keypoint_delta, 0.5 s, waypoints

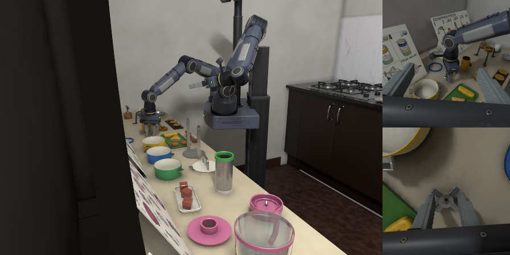R -248 539 1541, -2 100 -2, -98 -2 21, 33. L 21 230 1375, -86 22 45, 47 4 88, 94. Base. Camera 572, -1 31 95, 100 3 0

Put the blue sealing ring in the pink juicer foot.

R526443591467501477485495487 L406527548519574468524554505 B500500500
